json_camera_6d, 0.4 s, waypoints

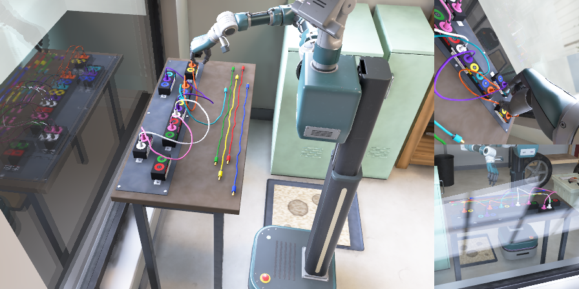R -73 -351 1713, -5 48 88, -99 8 -10, 9, tips 15 30 124, 16 64 125, 6 43 74, -10 40 66, -22 39 60. Base. Camera 1120, 0 -73 -69
{"arm": {"position": [-0.073, -0.351, 1.713], "rotation": [0.115, 0.876, -0.469, -0.992, 0.076, -0.103], "gripper": 0.009, "thumb": [0.015, 0.030, 0.124], "index": [0.016, 0.064, 0.125], "middle": [0.006, 0.043, 0.074], "ring": [-0.010, 0.040, 0.066], "little": [-0.022, 0.039, 0.060]}, "base": [0.000, 0.000, 0.000]}

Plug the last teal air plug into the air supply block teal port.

{"arm": {"position": [0.026, -0.363, 1.763], "rotation": [-0.004, 0.994, -0.108, -1.000, -0.007, -0.028], "gripper": 0.008, "thumb": [0.015, 0.029, 0.124], "index": [0.015, 0.064, 0.125], "middle": [0.006, 0.043, 0.074], "ring": [-0.010, 0.040, 0.065], "little": [-0.021, 0.039, 0.059]}, "base": [0.000, 0.000, 0.001]}
